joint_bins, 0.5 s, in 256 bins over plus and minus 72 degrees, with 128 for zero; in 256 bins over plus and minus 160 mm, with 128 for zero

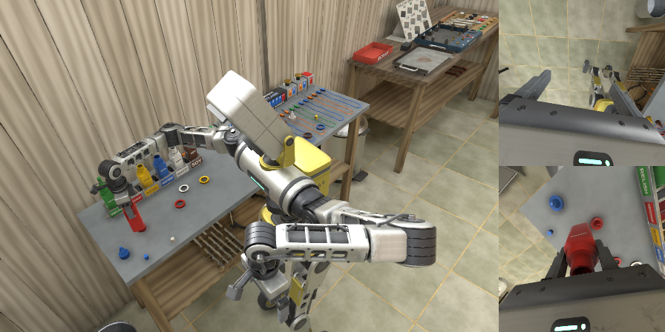R joints 78 60 -71 88 84 -98 36, 477 -361 170, 0 0 -100, -17 -99 0, 49. L joints 3 122 22 118 130 -94 35, 303 317 360, 0 0 -100, 0 -100 0, 110. Torso joints 477. Base. Camera 493 656 1095, -36 -67 -65, -83 54 -9

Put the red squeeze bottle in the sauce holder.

130 141 133 110 127 125 80 101 128 128 128 128 128 128 128 255 128 128 128 128
